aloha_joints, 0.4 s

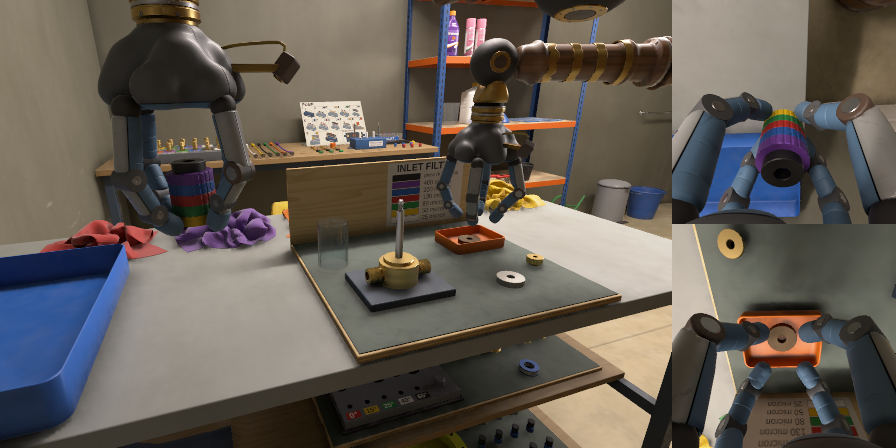R joints 45 71 -92 99 71 -91 24, 691 -202 91, 1 0 -100, 86 51 1, 51, tips 0 -35 178, 35 0 179, 0 35 178, -36 0 179. L joints -41 80 87 112 -81 -97 -41, 623 357 210, 0 0 -100, -87 -49 0, 41, tips 0 30 179, 31 0 179, 0 -31 179, -30 0 179. Torso joints 402. Camera 202 439 331, 80 -50 -33, -53 -85 -2
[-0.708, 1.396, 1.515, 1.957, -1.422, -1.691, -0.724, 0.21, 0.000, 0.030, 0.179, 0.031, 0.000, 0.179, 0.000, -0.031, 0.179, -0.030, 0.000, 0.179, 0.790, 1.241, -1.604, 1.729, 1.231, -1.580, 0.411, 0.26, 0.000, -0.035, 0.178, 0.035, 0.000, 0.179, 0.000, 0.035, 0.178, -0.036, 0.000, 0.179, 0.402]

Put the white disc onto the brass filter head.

[-0.708, 1.396, 1.515, 1.957, -1.422, -1.691, -0.723, 0.13, 0.000, 0.024, 0.176, 0.022, 0.000, 0.175, 0.001, -0.020, 0.174, -0.023, -0.002, 0.176, 0.818, 1.211, -1.652, 1.945, 1.201, -1.622, 0.599, 0.26, 0.000, -0.035, 0.178, 0.035, 0.000, 0.179, 0.000, 0.035, 0.178, -0.036, 0.000, 0.178, 0.402]
